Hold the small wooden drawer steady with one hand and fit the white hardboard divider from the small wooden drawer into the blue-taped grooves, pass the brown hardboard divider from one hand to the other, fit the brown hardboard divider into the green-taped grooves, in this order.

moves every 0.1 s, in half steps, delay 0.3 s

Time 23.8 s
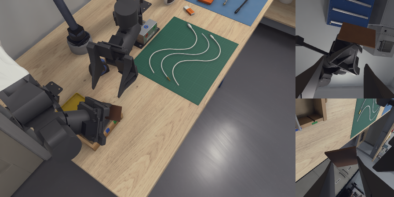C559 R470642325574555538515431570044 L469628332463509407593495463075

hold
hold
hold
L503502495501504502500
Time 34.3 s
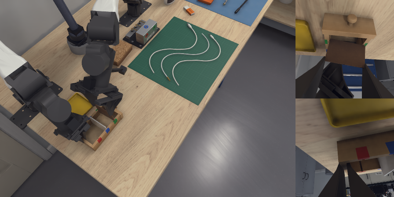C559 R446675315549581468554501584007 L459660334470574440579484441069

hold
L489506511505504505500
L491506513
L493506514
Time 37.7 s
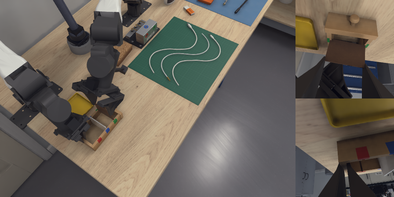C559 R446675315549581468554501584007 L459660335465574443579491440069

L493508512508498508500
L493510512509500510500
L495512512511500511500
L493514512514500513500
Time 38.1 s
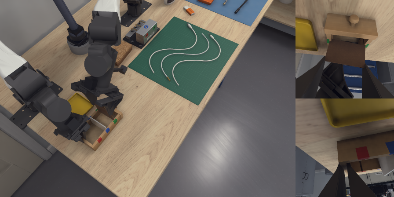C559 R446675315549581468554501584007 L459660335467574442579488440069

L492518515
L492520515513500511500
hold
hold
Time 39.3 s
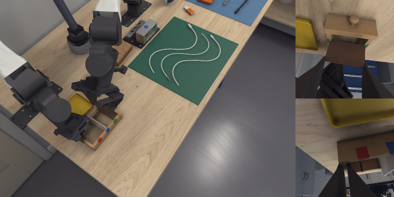C559 R446675315549581468554501584007 L459660335466574442579489440069

L495510512511498510500
L495512512511498511500
L493516512513500511500
L493518514513500511500
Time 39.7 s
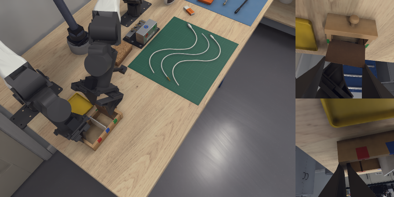C559 R446675315549581468554501584007 L459660335467574442580489441069

L492518515513500511500
L492516515
hold
hold
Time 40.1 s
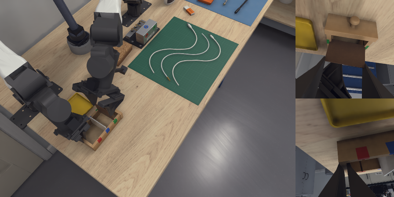C559 R446675315549581468554501584007 L459661335465574443580492441069

hold
L495514512510500508500
L496514507508502508500
L497518503
L498520499506502509500
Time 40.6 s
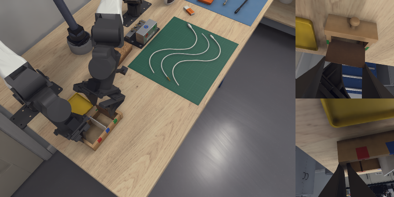C559 R446675315549581468554501584007 L459661335464574444580494441069

L498524499504502507500
L495526497
L496528499
L496530501503500503500
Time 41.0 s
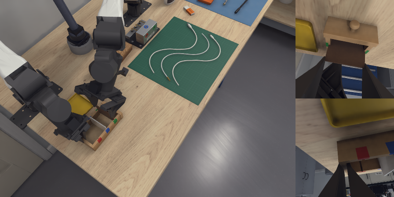C559 R446675315549581468554501584007 L460663334462575445580497440069

L497528503
L497526505505500503500
R503500497500502500500
L498520507
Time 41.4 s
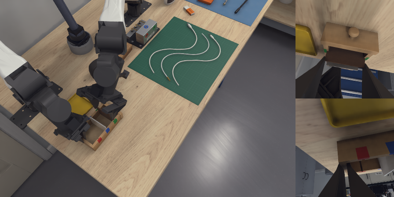C559 R446675315549581468554501584007 L460667334462575446580498440069

hold
hold
R501500498 L499516504504500501510
L499512504
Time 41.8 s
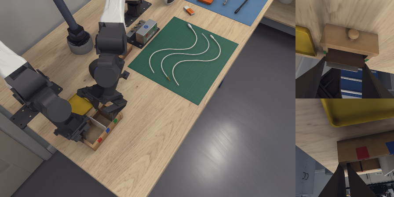C559 R446675315549581468554501584007 L460667334461575446580498440069

R500500500 L501508502502500499500
R500500500500500500519 L500496500
R498496501 L502486499
R498490501 L502478499500500500500
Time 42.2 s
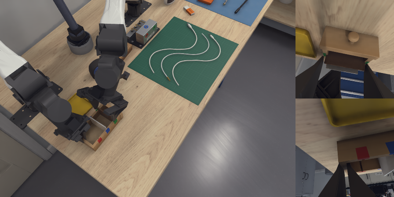C559 R446675315549581468554501584007 L460668334461575446580499440075

R497478503 L502474501500500500500
R493466504 L502472508
R486448502 L507468519
R477432498503500503504 L513458532
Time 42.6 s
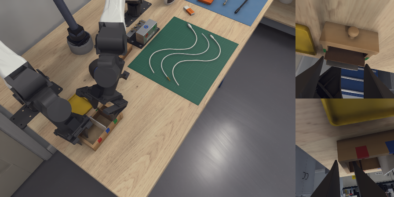C559 R446674315549581468554501584026 L460666333461574445580498440075

R464420489 L525448553
R453416480506496507540 L534440574
R446428475508494508540 L540436587
R445444473508492508522 L541436590
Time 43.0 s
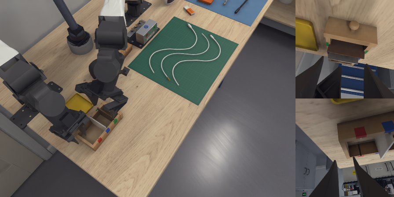C559 R446665313551579465555502583030 L461661335461574445580498441075

R453468480 L534448580
R463484487 L526460566
R479496497 L516478543
L507488527
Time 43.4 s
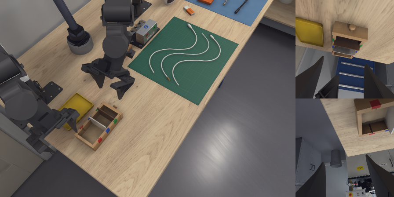C559 R440652305549579463558502582075 L467651347462574444581498442075

hold
hold
hold
hold
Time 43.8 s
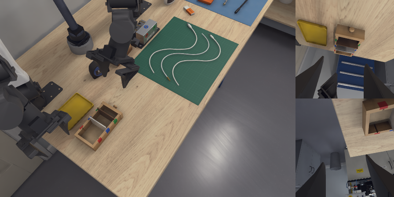C559 R436651303549580466556502583075 L470647353462574445581498441075

hold
hold
hold
hold
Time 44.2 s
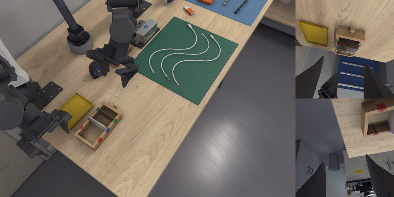C559 R436651304549581467555501584075 L470647353462575445581498441075

hold
hold
hold
hold
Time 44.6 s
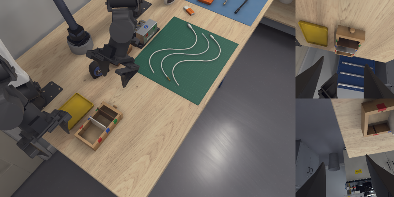C559 R436651304549581467555501584075 L470647353462575445581498441075

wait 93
R499500504
hold
hold
hold
hold
hold
hold
hold
hold
hold
hold
hold
hold
hold
hold
hold
hold
hold
hold
hold
hold
hold
hold
hold
hold
hold
hold
hold
hold
hold
hold
hold
hold
hold
hold
hold
hold
hold
hold
hold
hold
hold
hold
hold
hold
hold
hold
hold
hold
done
